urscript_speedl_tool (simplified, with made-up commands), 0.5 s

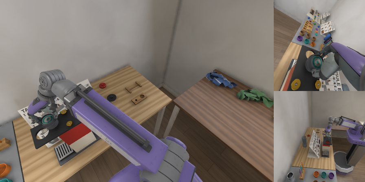R -408 534 300, 0 100 0, -95 0 -31, 49, tips 15 15 122, 24 80 123, 6 79 123, -8 28 65, -17 31 56. Base. Camera 894, 0 75 66, 100 0 0

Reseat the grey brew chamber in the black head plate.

speedl(in_tool([0.027, 0.071, -0.005, 0.00, 0.00, 0.00]), a=5)
rq_move(161)
set_thumb([0.000, 0.000, 0.000])
set_index([0.000, 0.000, 0.000])
set_middle([0.000, 0.000, 0.000])
set_ring([0.000, 0.000, 0.000])
set_little([0.000, 0.000, 0.000])
set_base([0.000, 0.000, 0.000])
